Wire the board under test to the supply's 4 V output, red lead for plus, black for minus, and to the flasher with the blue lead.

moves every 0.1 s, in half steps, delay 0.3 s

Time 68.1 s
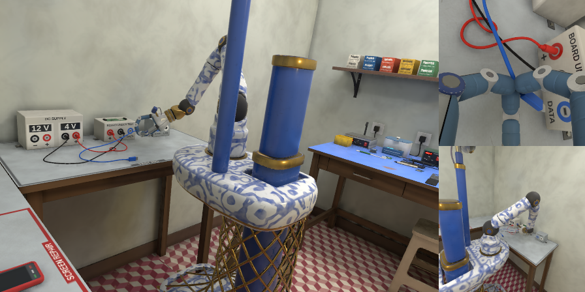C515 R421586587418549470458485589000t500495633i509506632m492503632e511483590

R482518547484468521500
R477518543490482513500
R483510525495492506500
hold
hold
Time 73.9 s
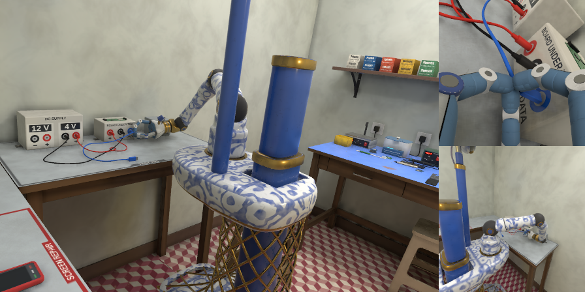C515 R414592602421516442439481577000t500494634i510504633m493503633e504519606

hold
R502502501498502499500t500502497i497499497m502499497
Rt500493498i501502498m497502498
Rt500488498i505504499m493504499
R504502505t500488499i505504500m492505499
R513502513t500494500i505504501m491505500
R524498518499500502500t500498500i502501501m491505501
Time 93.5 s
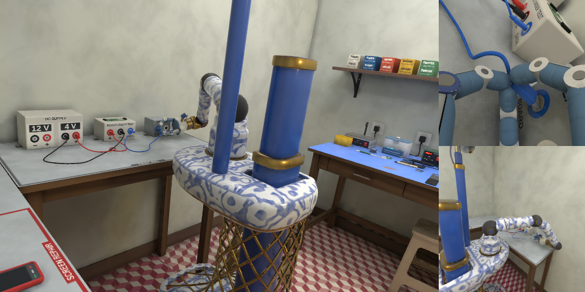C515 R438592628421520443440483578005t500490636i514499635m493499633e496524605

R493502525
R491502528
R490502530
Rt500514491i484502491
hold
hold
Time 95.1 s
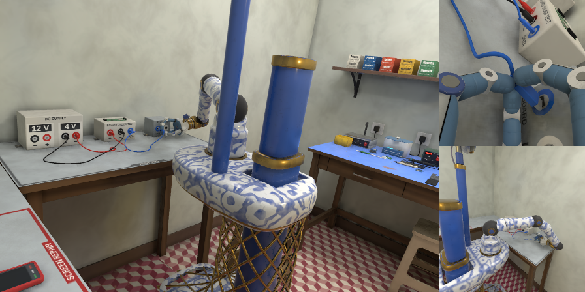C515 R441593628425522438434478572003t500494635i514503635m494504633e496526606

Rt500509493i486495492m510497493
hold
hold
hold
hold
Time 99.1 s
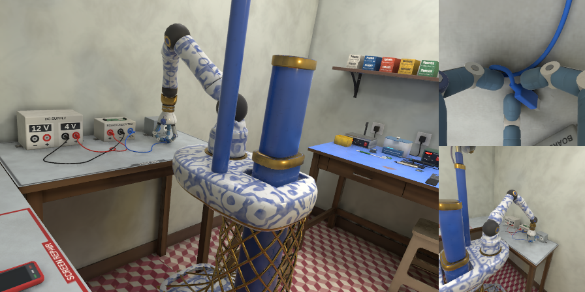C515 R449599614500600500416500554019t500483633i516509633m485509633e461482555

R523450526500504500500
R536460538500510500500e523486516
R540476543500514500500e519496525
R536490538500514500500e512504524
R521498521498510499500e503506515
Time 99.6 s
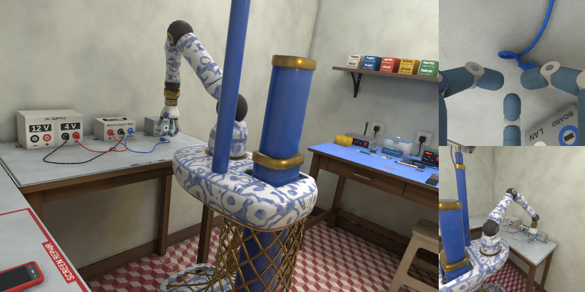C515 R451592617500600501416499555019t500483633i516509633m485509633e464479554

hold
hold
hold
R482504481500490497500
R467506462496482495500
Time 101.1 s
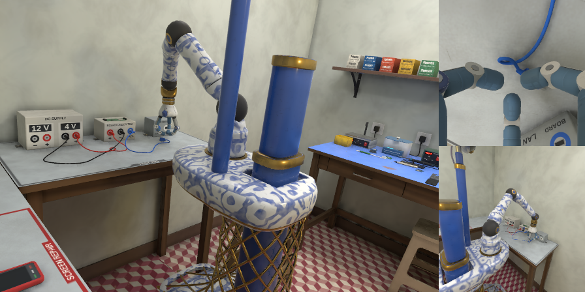C515 R450591615504600497413505549019t500483633i516509633m485509633e463480553

R500526500e505506516
R502520501e502506514
R502512501
hold
hold
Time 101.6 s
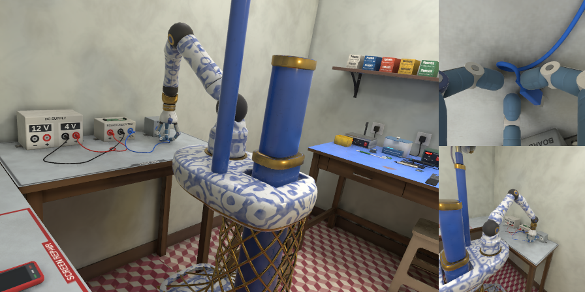C515 R450599616500600500404500527019t500483633i516509633m485509633e464481557

hold
hold
Rt500501500i498499500m501499500
R500500500t500505500i495498500m504497500
R500500500500502500500
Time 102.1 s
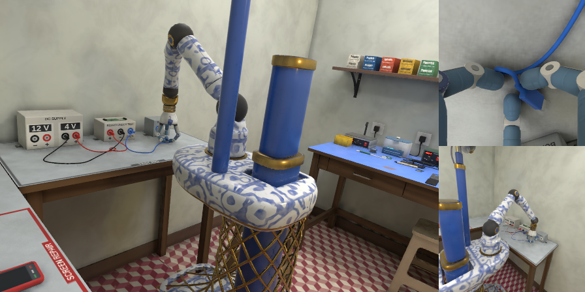C515 R450600616500600500404500527019t500483633i516509633m485509633e464481558

Rt500504500i495497500m504497500
Rt500504500i498499500m505498500
Rt500504500i500500499m501500500
Rt500505500
Rt500505500m499501499
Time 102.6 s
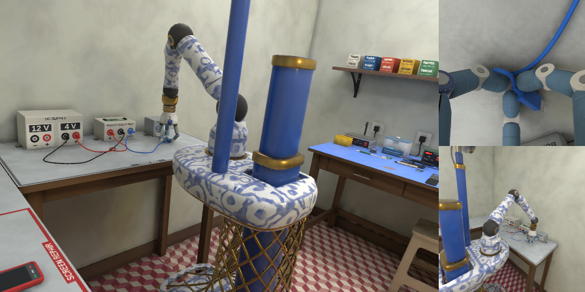C515 R450600616500600500404500528010t500488633i512506633m488506633e464481558

Rt500505500
Rt500505500
Rt500501499i499499499m502499499
Rt500502497i495496497m505497497
hold
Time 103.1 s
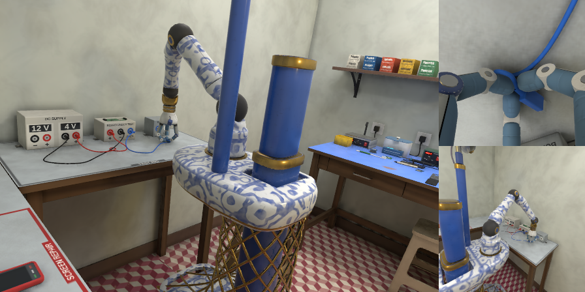C515 R450600616500600500404500528006t500494633i512507633m489506633e464481558

R500496500t500503498m504498498
R500490500
R500484500t500504498i495497497m504498498
R498474506t500504497i494496496m505497497
R496464512
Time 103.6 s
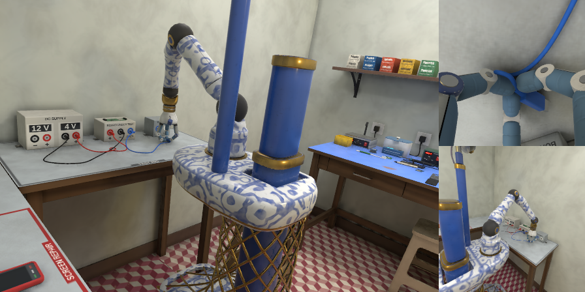C515 R450599616500600500404500528003t500495632i511507632m491505631e464481558

R495458516
R494458518e497498488
R496472512e493502490
Re494502495
hold
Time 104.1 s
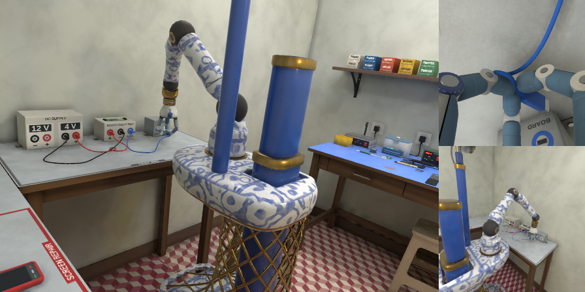C515 R449591619500600500404500528002t500495632i511507632m492505631e466479556

hold
R498502506483506509500
R497504510467514520500
R498504516459518527500t500504497i494496496
R497502513458516528500t500505497i493495496m505497497
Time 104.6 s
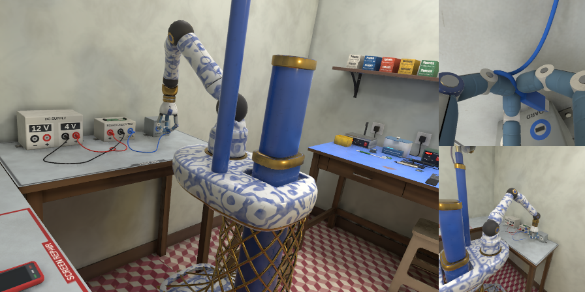C515 R448589619500600499404500528002t500495632i511507632m492505631e465479555

R497502510458516528500i492495495m506497496
R498504509460518529500t500506496
R498504509461518531500m507496495
R500504510463518532500
R500504510464518533500
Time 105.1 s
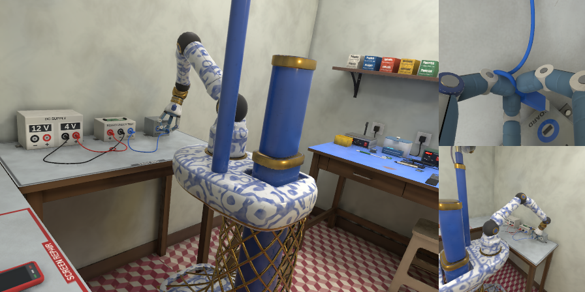C515 R447590621476591466410493543002t500496632i511507632m492505631e471487574

R498504509463518535500
R498506509465516536500
R498506509468516536500
R495506509470516535500
R494506511474516530500
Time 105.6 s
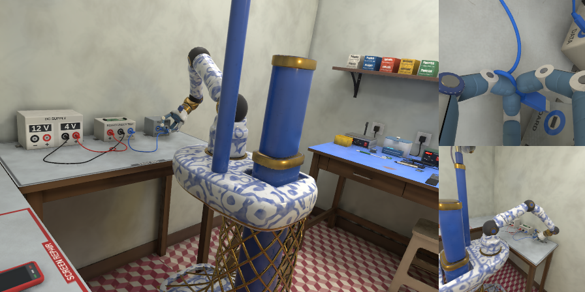C515 R446590623450568447420487559001t500496632i511507632m492504631e481499591

R497506508483510519500
Rt500505497i493495496m505497497
Rt500504497i494496496m504498497
hold
Rm504498497
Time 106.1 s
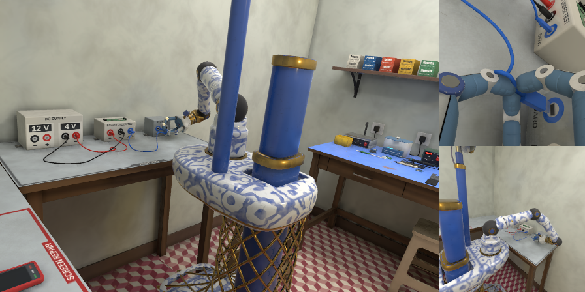C515 R445591625428537441432483572001t500496632i511507632m492504631e491513601

R496500505t500504497
R490500510498500499500
R491502508
R492502504
R494502501
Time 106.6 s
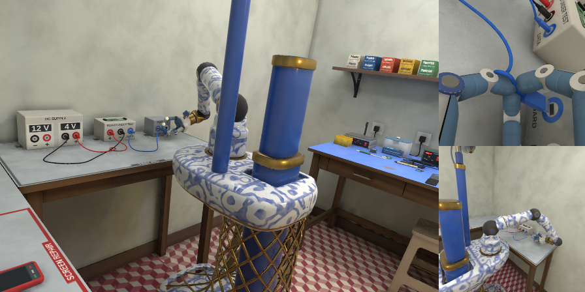C515 R444592625428537441433483572002t500496632i511507632m492505631e491513601

R496502502
R496502502
R496502502
R496502502
R495500504
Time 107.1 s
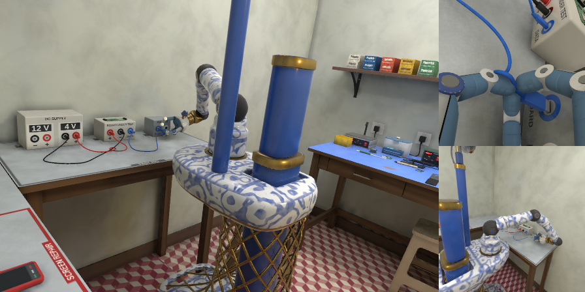C515 R442592626428537441432484572002t500496632i511507632m492505631e490515602

Rt500505497
Ri493496495m506497496
R499500502t500506496i492495495
Rt500507496m507497496
Ri492495494
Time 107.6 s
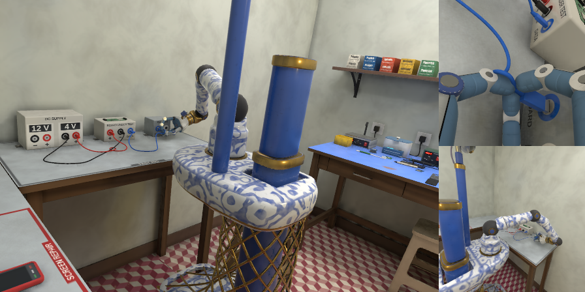C515 R442593626428537441432484572002t500495632i511506632m492504631e490516602

R495498506502502501500
R491496511500504503500
R489498514500506503500
R486500515500506503500
R485500516503506502500
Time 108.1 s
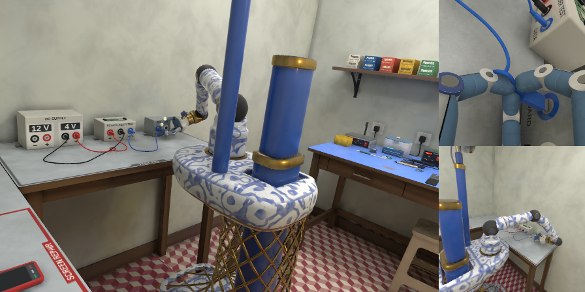C515 R441592627428537442433483572001t500495633i511506633m492503631e490516602

R484498518503506502500i491497494
R487498513
hold
Rt500510494
hold
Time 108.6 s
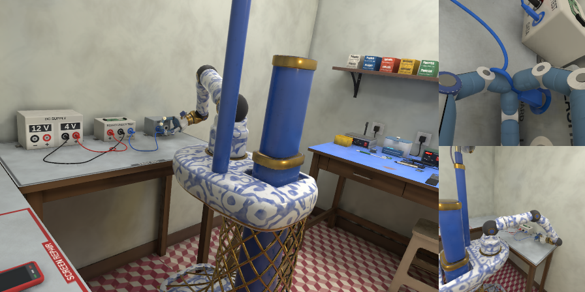C515 R440592629424536446437481575002t500492634i511503632m492502631e491516602

R491500508
R496500502
R501500498
R504500495500500500500
R504500495
R502500497
Rt500506496i494497496m504498497
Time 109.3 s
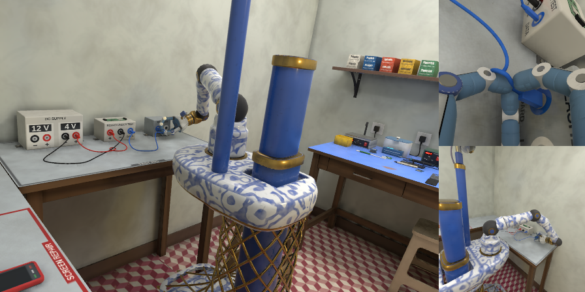C515 R440592629424536446438480576002t500494633i511504632m492503632e491515602

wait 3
R501498498498500499500t500505497i494497497
Rt500496502i501501503m497502504
R502498501t500479510i516509511m482510512
R506498502502500501500t500466512i523513511m475515512
R512494507t500463510i525514510m474515510
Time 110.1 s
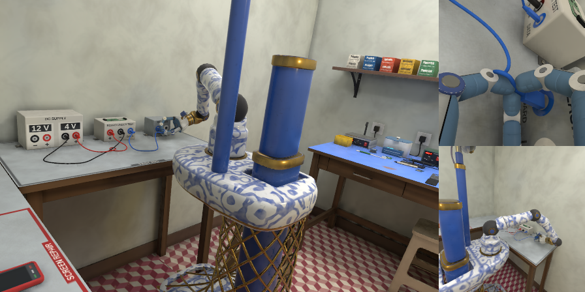C515 R441592628424536446437482576002t500495633i511506632m492505632e491515602

R520490513t500470504
R525486517t500479499
R527482518t500495499m496502501
R529470515t500504500
R532460507t500507501
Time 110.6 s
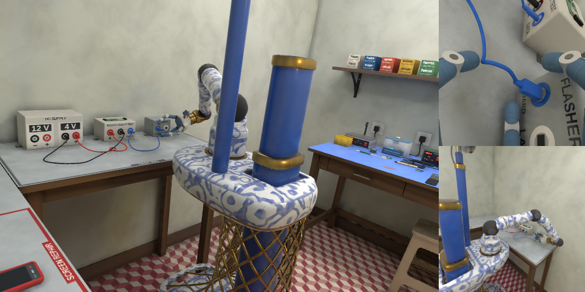C515 R444591630424536446437481576073t500452647i537521646m463521646e492515602

R529452495
R525448481501502496500e512440481
R517450465504506488500
R509454452507512480500
R498464443509516472500
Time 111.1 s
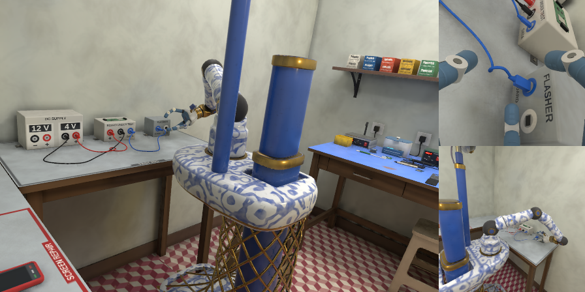C515 R451583632424536446438481576074t500454646i539522646m461523647e496510602

R494472440508518466500
R489480439507518465500
R488484440504518465500
R484486439504518465500
R481488440503516467500
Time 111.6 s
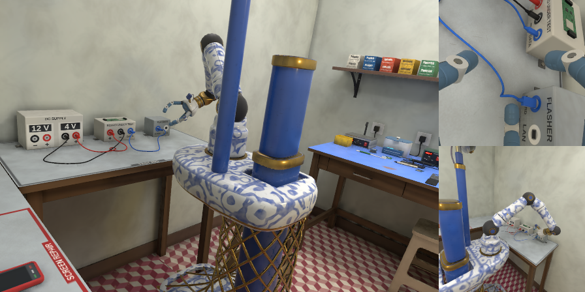C515 R452572619427556461446488583074t500454646i539522646m461523647e493484586

R482490445501514473500
R486492456500510480500
R492496474
hold
hold
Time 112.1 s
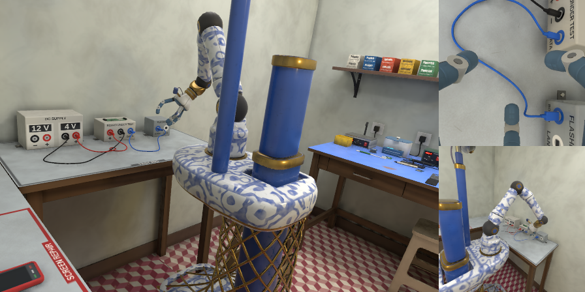C515 R448570605439575473458499591074t500454646i539522646m461523647e490467564

hold
hold
hold
hold
hold
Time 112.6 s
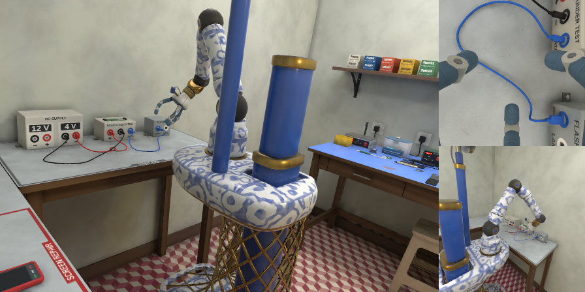C515 R448569602441576474459500591074t500454646i539522646m461523647e490465560

hold
hold
hold
hold
hold
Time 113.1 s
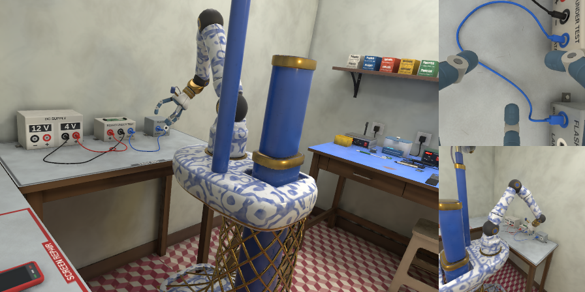C515 R448569602441576474459500591074t500454646i539522646m461523647e490465560

done
